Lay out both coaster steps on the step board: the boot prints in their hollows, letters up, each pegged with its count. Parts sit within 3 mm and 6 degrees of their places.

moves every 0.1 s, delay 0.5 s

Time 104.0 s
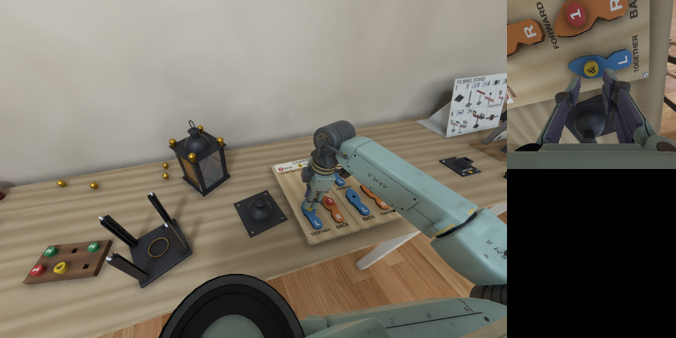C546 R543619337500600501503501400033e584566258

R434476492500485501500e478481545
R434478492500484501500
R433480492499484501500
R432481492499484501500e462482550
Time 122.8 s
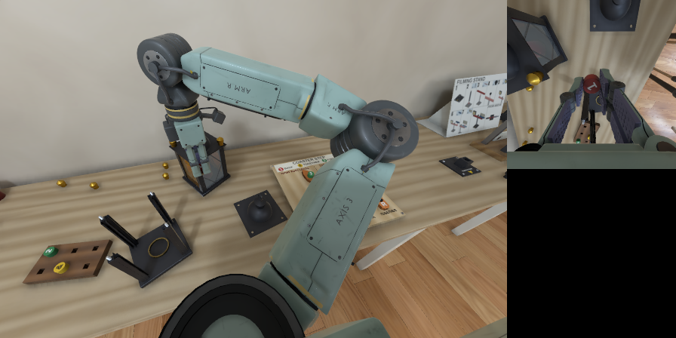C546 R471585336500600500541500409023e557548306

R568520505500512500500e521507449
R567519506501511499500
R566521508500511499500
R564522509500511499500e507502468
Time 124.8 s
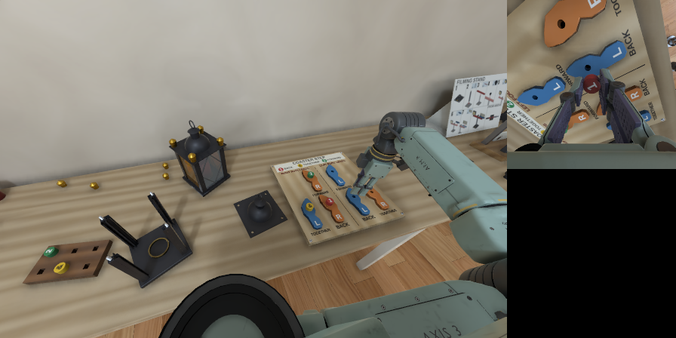C546 R594624351499600500476499403023e584569262

hold
R499500501
hold
hold
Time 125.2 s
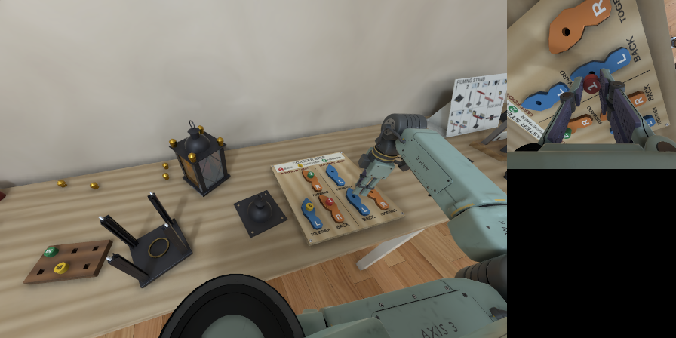C546 R595624352500600500476500403023e584570262

hold
R500506500
R501512499
R501515499
R500513500
R500512500
R500512500
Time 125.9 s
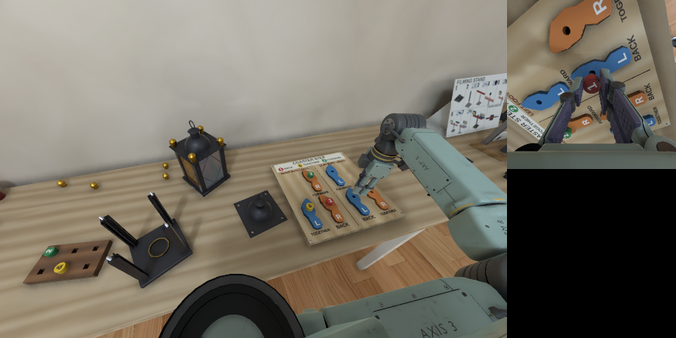C546 R595625352500600500476500403023e584570262

R500512500
R500513500
R500511500
hold
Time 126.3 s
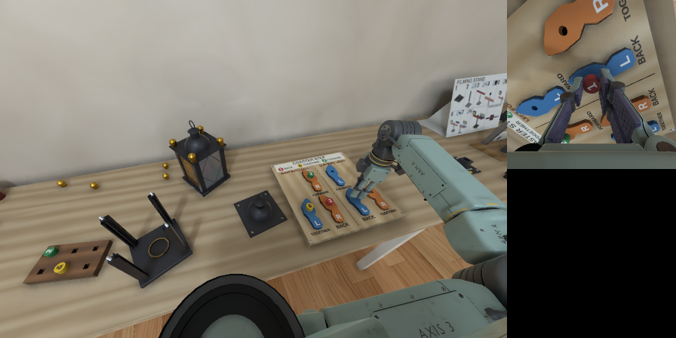C546 R595630352500600500476500403023e585573262

hold
R500503500
R500501500500500500510
hold
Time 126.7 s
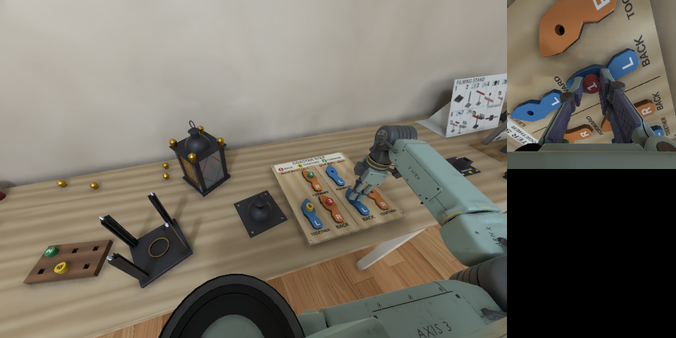C546 R595633352500600500476500403023e585574262

hold
R500499500
R500498500
R500493500
R499487500
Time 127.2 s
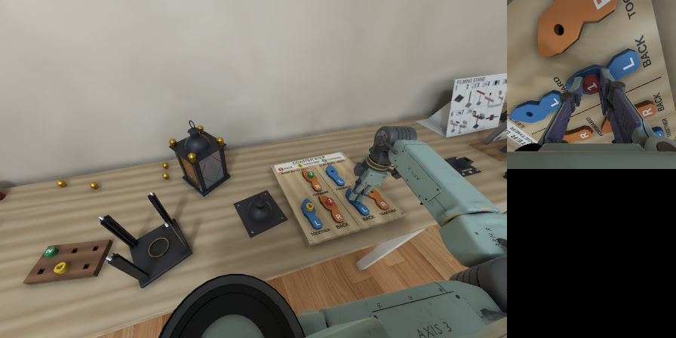C546 R595634351500600500476500403029e585574261

R493485499
R485486497
R471482494e500493493
R459477491
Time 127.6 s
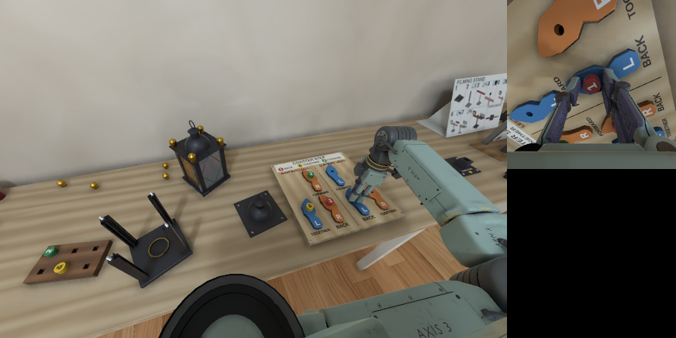C546 R595632351500600500476500403033e585573261

R448472489
R441470488499499500500
R438469486499496501500
R437469486500492501500
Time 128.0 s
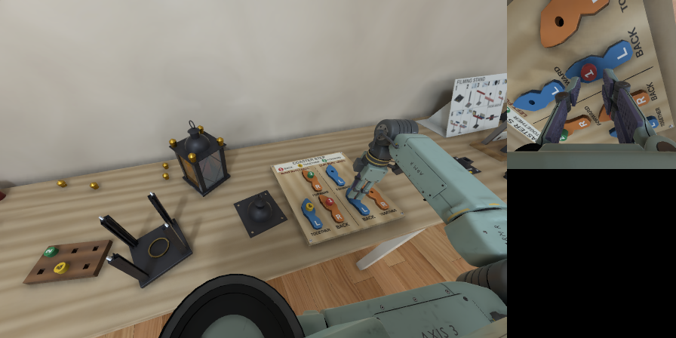C546 R589626350500600500476500403033e584570260

R436470485500490501500
R436472485499490501500e495485509
R437474484499489501500e494485513
R437474484499489501500e493484516
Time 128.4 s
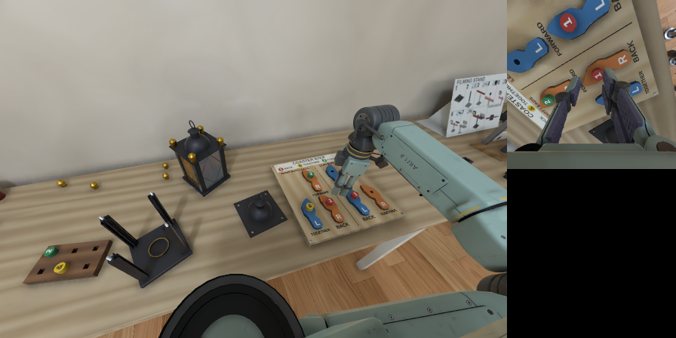C546 R566614345501600500478501402033e584563257

R436475483499488501500
R434477482499487501500
R435479482500487501500
R433480480500486501500e486489537
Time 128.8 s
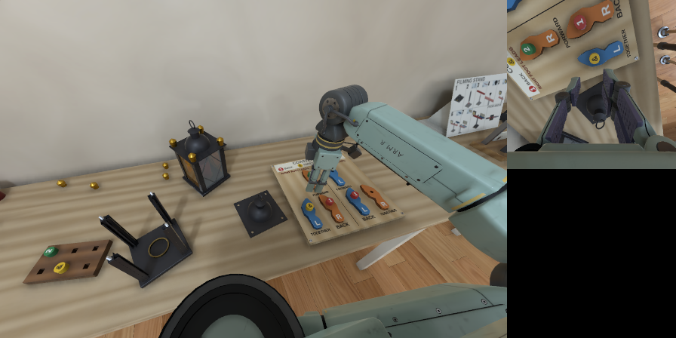C546 R539602338501600501493501400033e581555259

R433482479499486501500e484496546
R433484479499486501500e478493550
R433486479499486501500e472493553
R433487478499485501500e465490553
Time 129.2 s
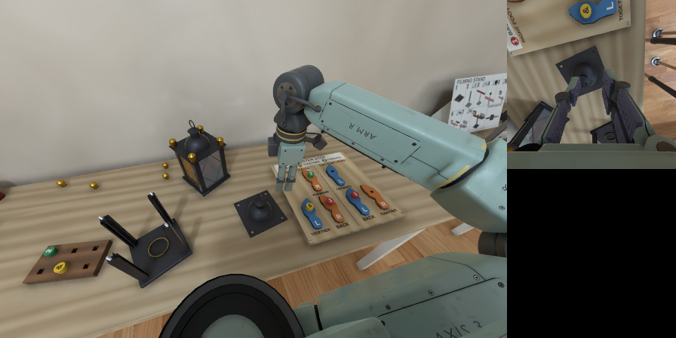C546 R513592331501600501510501401033e576546268

R434490479499485501500e458483546
R432491479500485501500e451479544
R430494478500485501500e443489550
R432496479500486501500e439495548
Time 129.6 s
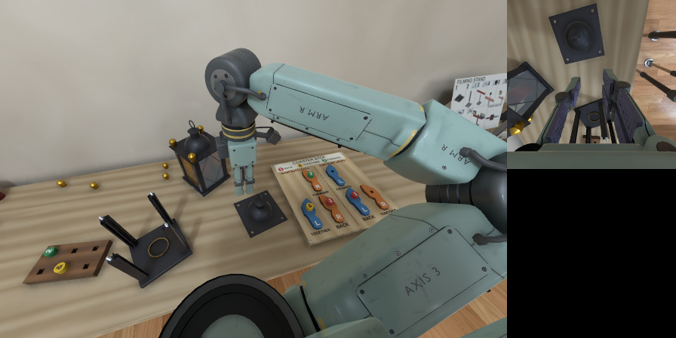C546 R486586322501600501530500404033e567543288

R431498479499486501500e432501546
R431499479499486501500e428500539
R430501479500485501500e422508536
R432503481500486501500e425505524
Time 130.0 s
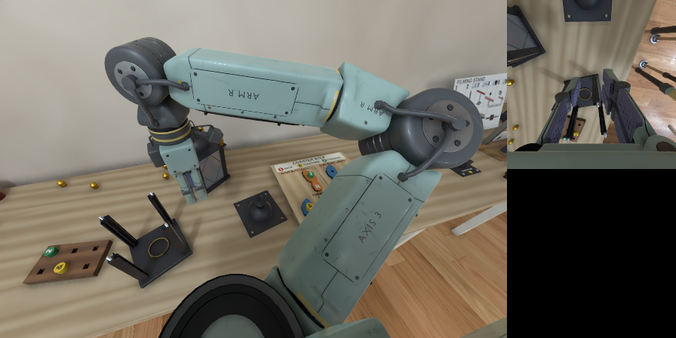C546 R459582313501600501549500413033e547536307

R431506482500487501500e425507516
R429509483500487502500e422514512
R430514483500487502500e425517506
R431519485500487501500e430514498
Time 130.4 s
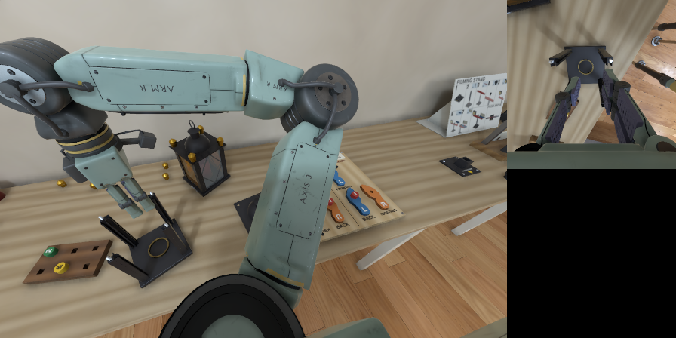C546 R430582304501600500566499425033e517536324

R434525486500488501500e435514493
R437532487500488501500e441517490
R443542489500489502500e448524491
R451550490501490502500e456529492
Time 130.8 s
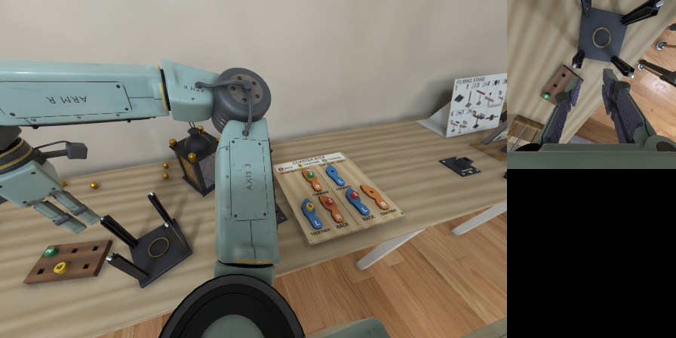C546 R406584297501600500577499436033e493539328

R463556493501491502500
R474558496500493501500
R484552499500496501500
R491543499
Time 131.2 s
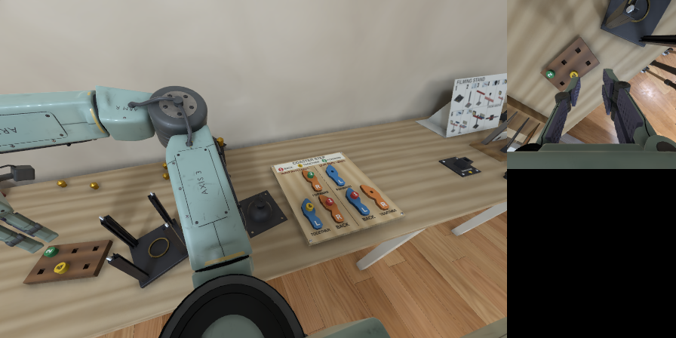C546 R380595291502600500587498451033e465545325

R496531500
R499521500
R500510501
hold
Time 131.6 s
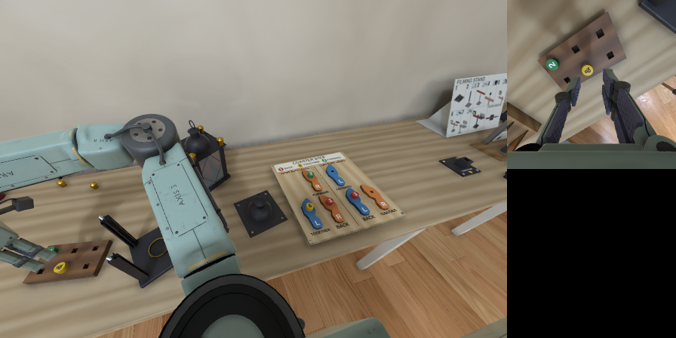C546 R366620288501600500592499461033e449559322

hold
hold
R500506500
R500512500
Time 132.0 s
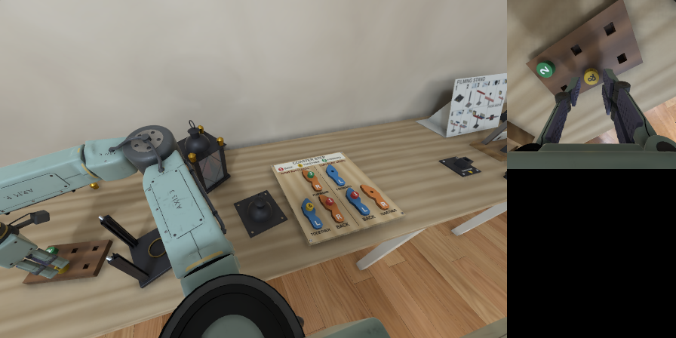C546 R365629288500600500592500461033e448564323

R500514500500501500500
R500512500500501500481
R500508500
R500504500
hold
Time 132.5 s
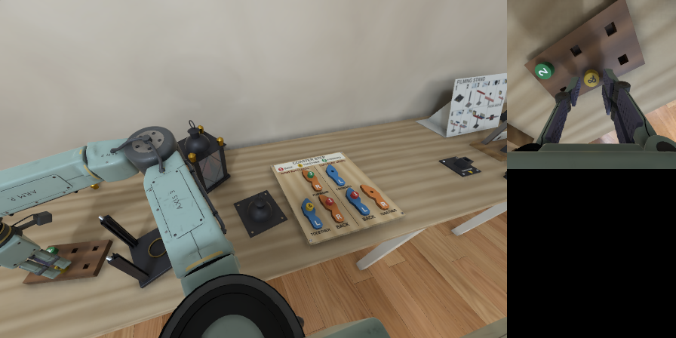C546 R365632288500600500592500461033e448565323

hold
hold
R500491500500500500490
R500479500
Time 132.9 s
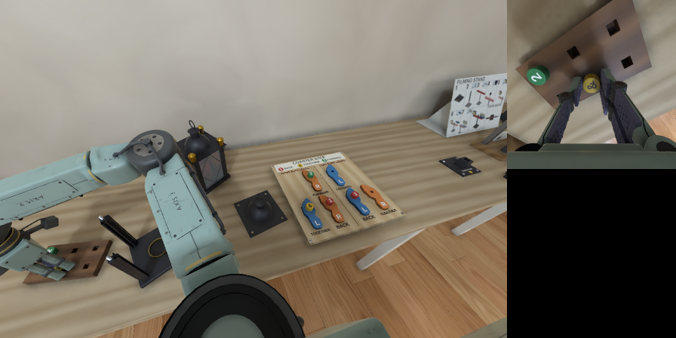C546 R365635288500600500592500460024e448567324

R503464500
R507453501
R516444503
R525437505
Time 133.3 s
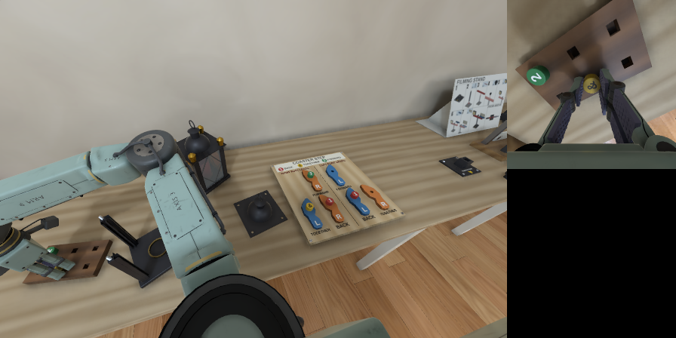C546 R365634288500600500592500460023e448566323

R535438507500503500500e533471506
R543442508499506499500e539474507
R550450510499508499500e547476508
R555456512500509499500e551478506
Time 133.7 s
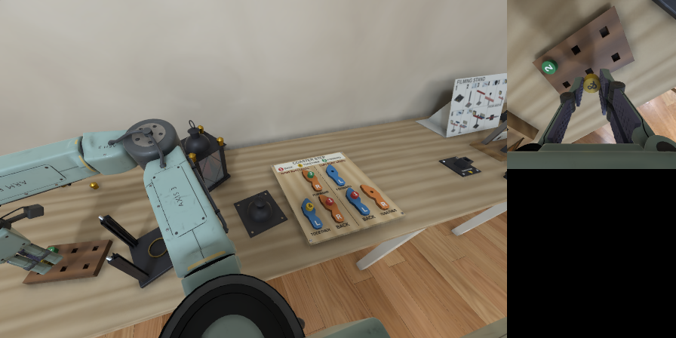C546 R368616289500600500592500460023e452557323

R561463514500510499500e558482506
R565470516500511499500e563488505
R567480517499511499500e566495503
R570487519499511499500e570502500
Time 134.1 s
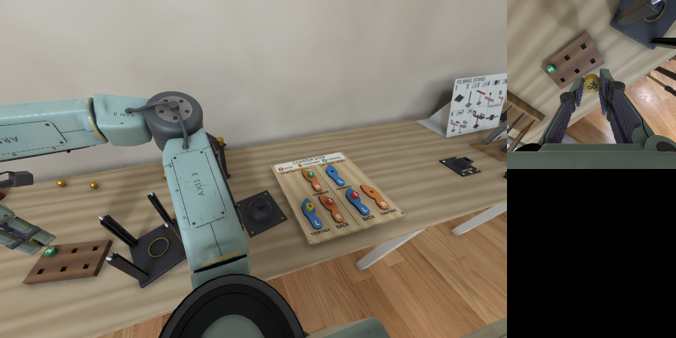C546 R385592292499600500589501454023e468545326

R569496520499511498500e569508497
R570502521500512498500e571514493
R571507521500513499500e575514485
R569510520500513499500e577509473
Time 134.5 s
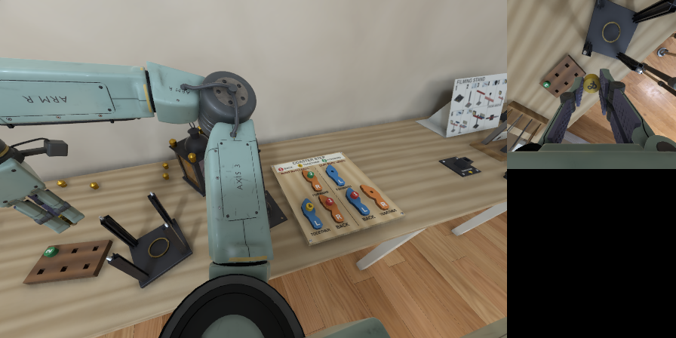C546 R411579299499600501581502441023e494540329

R568513520499513499500e575507463
R569517521499513499500e573509455
R568518521500513499500e565511451
R568519521500513499500e560511444
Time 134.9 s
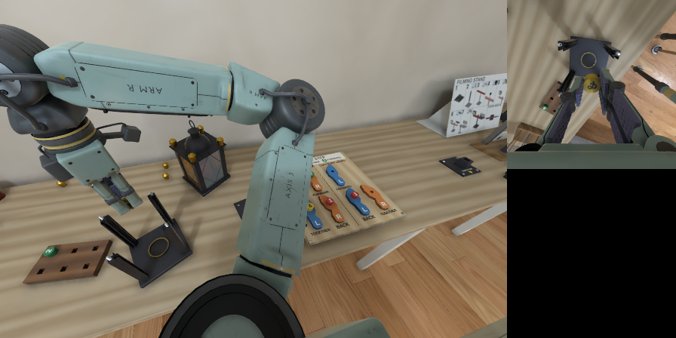C546 R439579307499600501570501429023e524545326

R567519520500513499500e551512443
R568521520500514500500e544511439
R566521520500514500500e535509441
R566521520500513499500e527504442
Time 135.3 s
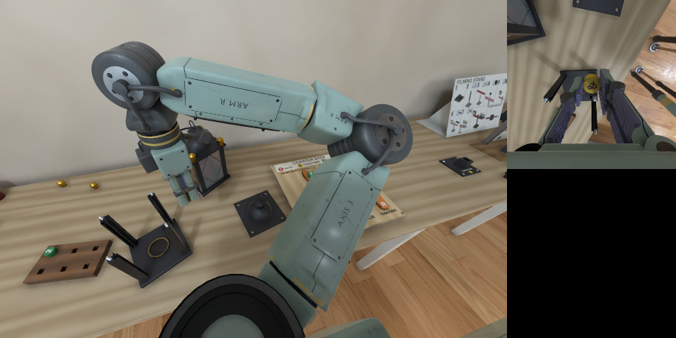C546 R468586316500600500556500417023e555549308

R567521520501513499500
R568521520501513499500
R568521520500513499500e512508461
R568520520500513499500e506499466
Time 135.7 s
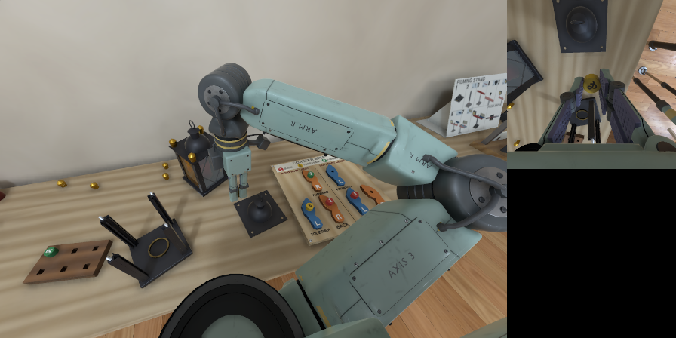C546 R495594324499600499539500408023e574554284

R569519519501513499500e505504472
R568518519501512499500e505512483
R568518519501512499500
R569518519501512499500
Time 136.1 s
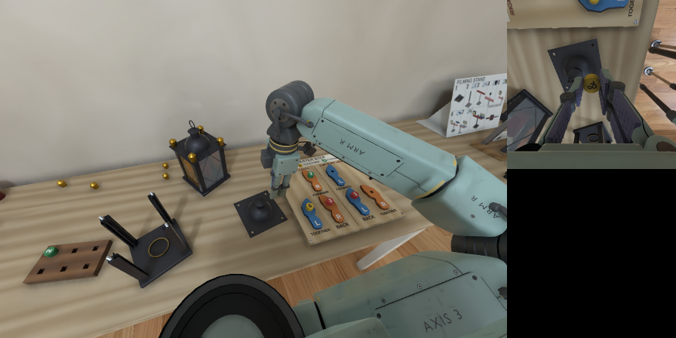C546 R522602332499600499521499402023e581558266

R569517519501511499500
R569517519500510499500
R568517519500510499500
R569516518501510499500
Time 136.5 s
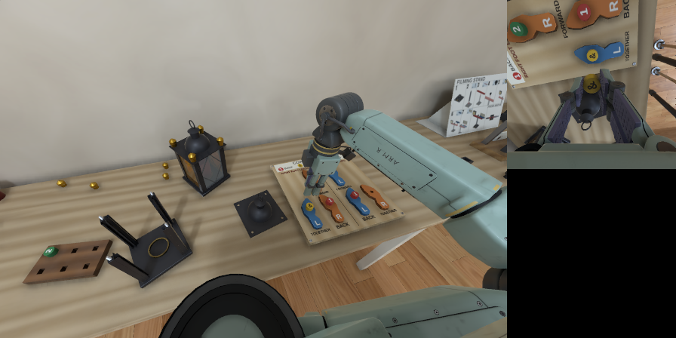C546 R551610340499600499504500400023e583562257

R567515518501509498500
R564514517500508498500
R554513514500506498500
R544510511501504499500
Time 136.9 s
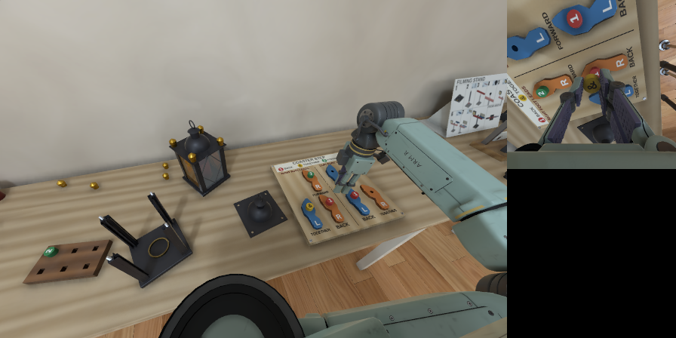C546 R579617348499600499488499401023e584566259

R531507509
R521505507
R509503504
R503501502
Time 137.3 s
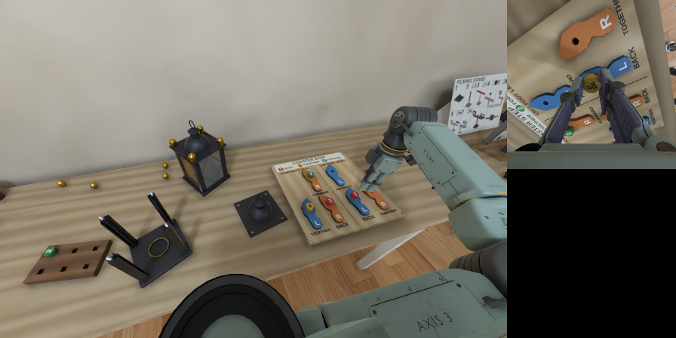C546 R605622354499600499477499403023e583569267

hold
hold
R500507501
R500513501500499500500
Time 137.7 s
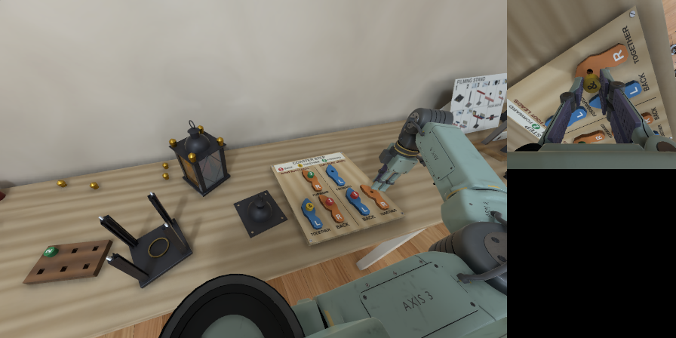C546 R615624357499600500476500403023e582571273

R500516501
R500512501
R500511500
R500511500
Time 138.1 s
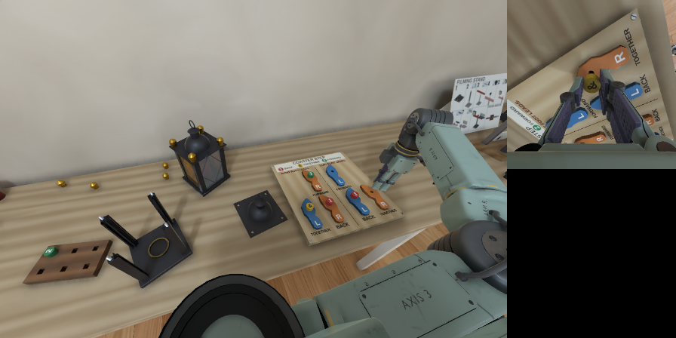C546 R615625357500600500476500403023e582571273

R500513500
R500515500
R500513500
hold
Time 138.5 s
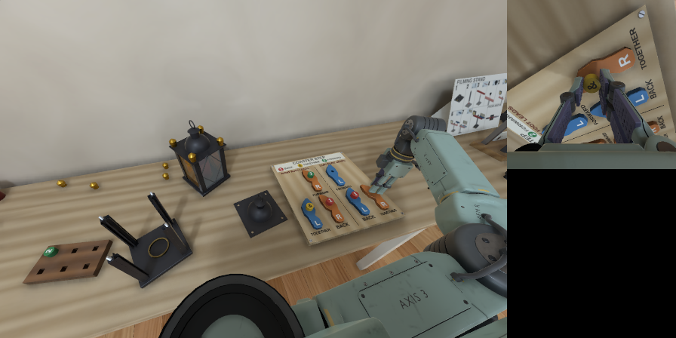C546 R615630357500600500477500403023e582574273

hold
R500504500
R500502500499500500510
R500501500
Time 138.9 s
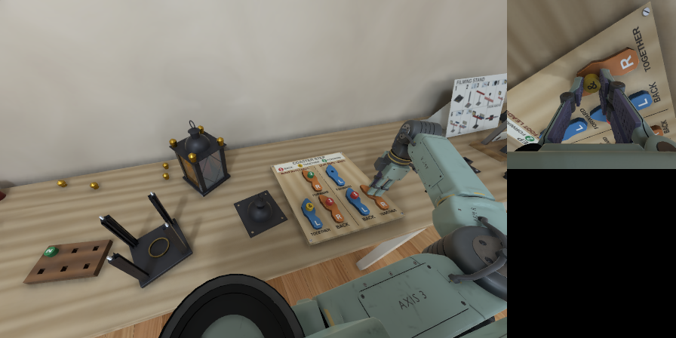C545 R615633357500600501477501403023e583575273

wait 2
R500498500
R500491500
R498483500
R487478498e501493494
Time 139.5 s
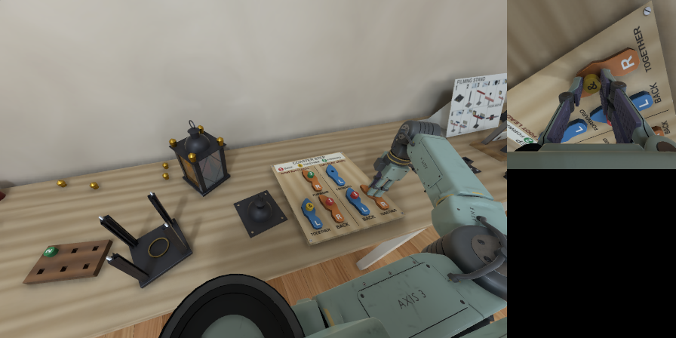C546 R615633357500600500477500403032e582575273

R474478496
R457476494500497500500
R445476492500494500500
R436477490500491500500
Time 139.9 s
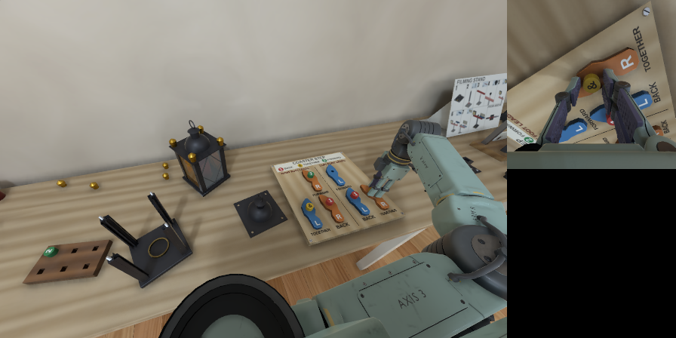C546 R615631357500600500477500403033e582573273

R433479489500489501500
R431480489500488501500
R431481490499487501500
R431482490499487501500
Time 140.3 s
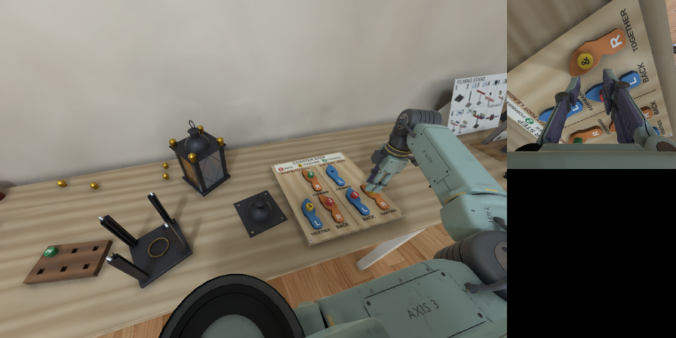C546 R602621355501600500479500402033e583569266

R431483490499486501500
R431483490499486501500e496492513
R430484490499485502500
R432485490500485502500
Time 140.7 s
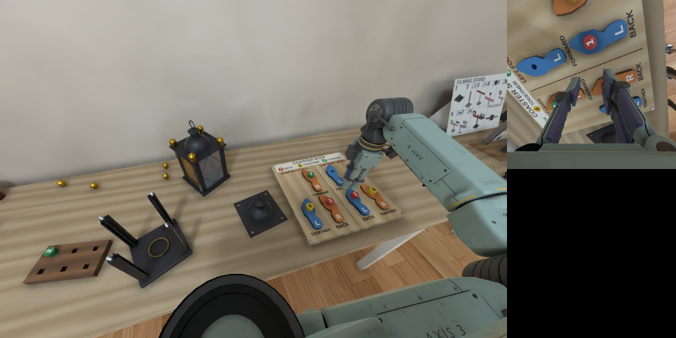C546 R574613351501600501495501400033e583563261

R430485490500484501500
R431485490500484501500
R430485490499484501500
R431486490499484501500
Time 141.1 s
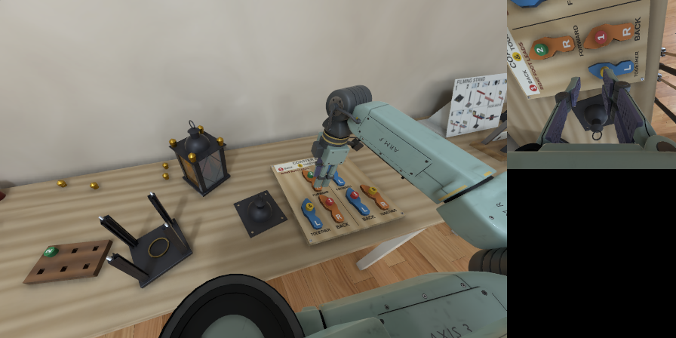C546 R546605346501600500514500401033e581559266

R430486490499484501500e476486543
R430486491500484501500
R429486491500484501500
R430487490500484501500e461485544
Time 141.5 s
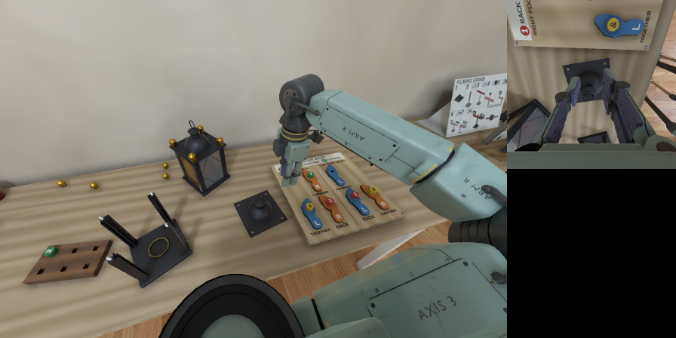C546 R518599342501600501536500407033e576552277

R430488490500484501500e457499552
R429488491500485501500e451501552
R429489491499485501500e445494544
R430490491500486501500e440499541
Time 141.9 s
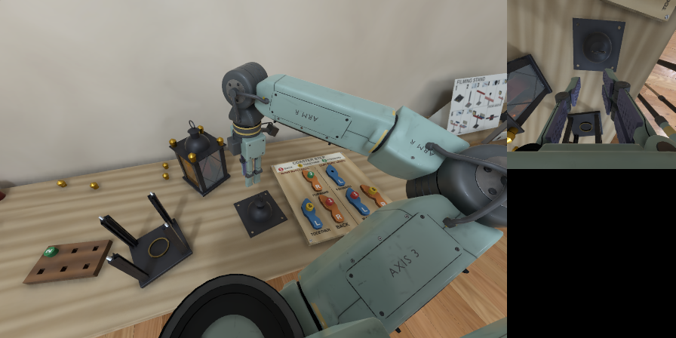C546 R489593337501600500556500417033e564545295

R430490491500487501500e437504538
R429492491500487501500e433500531
R429494490500487501500e432495521
R430497489500488501500
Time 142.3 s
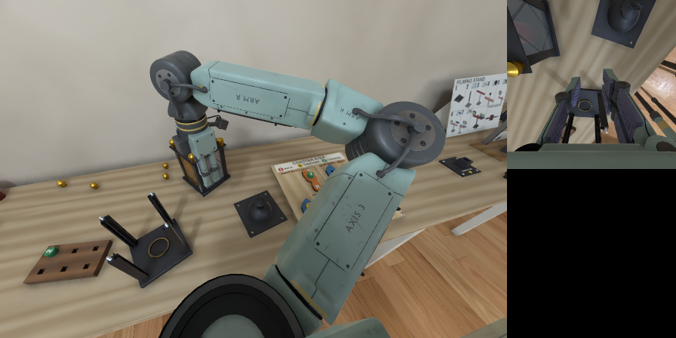C546 R464589334501600500571500430033e549544310

R430501489501489501500
R430506489501492501500
R432511487501495501500
R435518485500497501500e438510498
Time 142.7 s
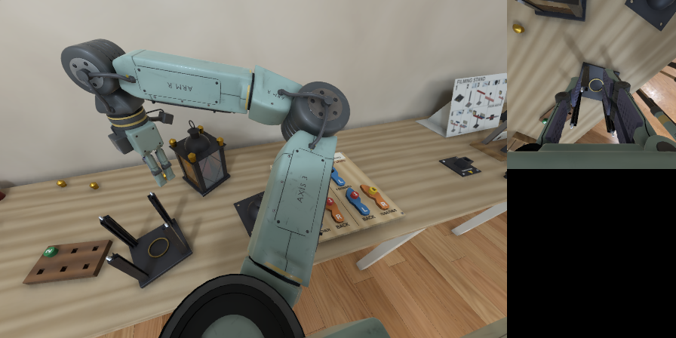C546 R431585329501600500585499447033e515542327

R436525483e439516496
R441533481
R445539479
R450544478
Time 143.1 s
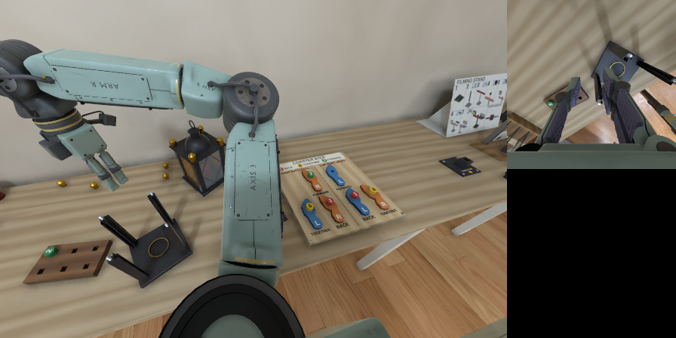C546 R402585324501600500591499459033e487541329

R454547478
R458548478
R463547479
R470542482
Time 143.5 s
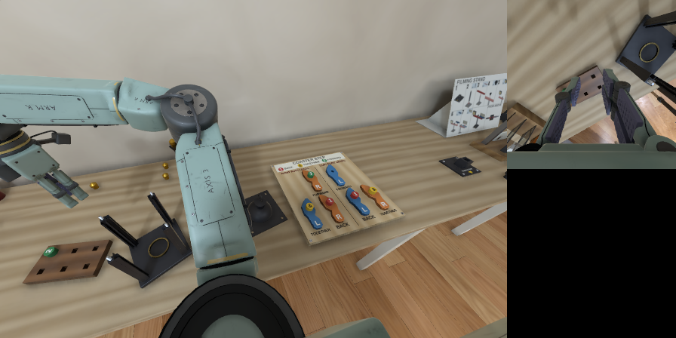C546 R376597315501600499592499461033e462548325

R477535486
R485524491
R491516495
R496508498
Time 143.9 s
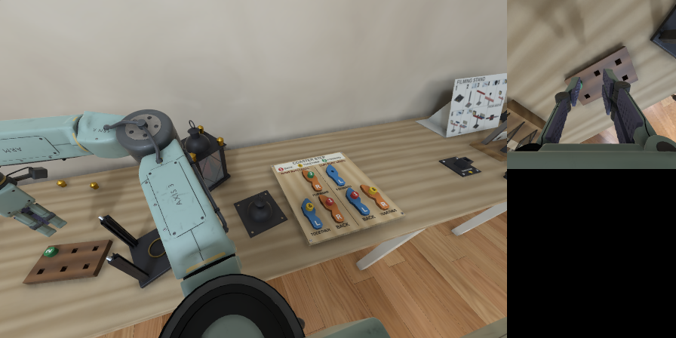C546 R358615305501600499592499461033e445558319

hold
R500500500
hold
R500501500
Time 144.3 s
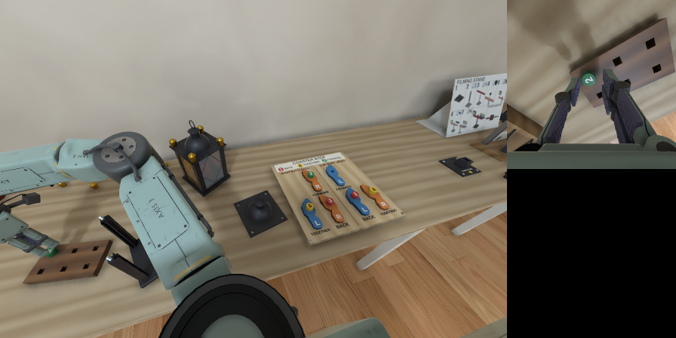C546 R349628299500600500592499461033e437564315

R500506501
R500511501500501500500
R500514500
R499513500500500500481
R500509500
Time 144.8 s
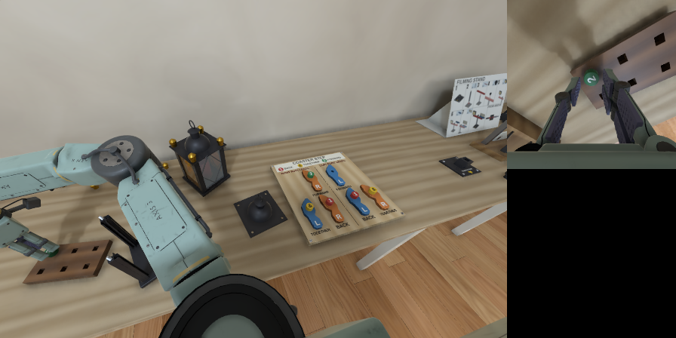C546 R348630299500600500592500461033e437565315

hold
hold
R500500500
hold
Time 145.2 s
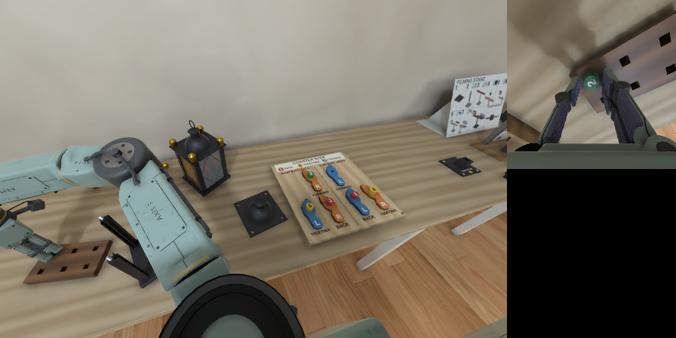C546 R348634299500600500592500460033e437567316

hold
R500492500
R501485500
R504482503
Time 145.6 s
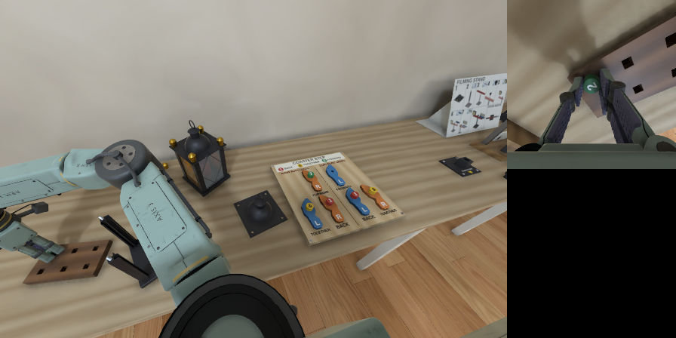C546 R348636299500600500592500461024e437568316

R510483506
R520478513
R530470519500501500500
R539463524500504500500
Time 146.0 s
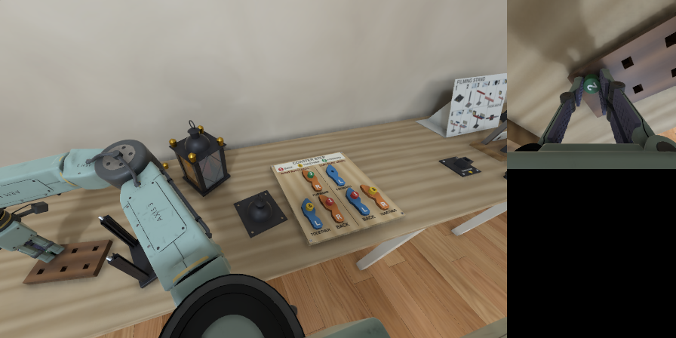C546 R348634299500600500592500461023e437566316

R546458527500506499500
R549458528500508499500
R550458528499509499500e550478513
R551460527499510499500e550486512
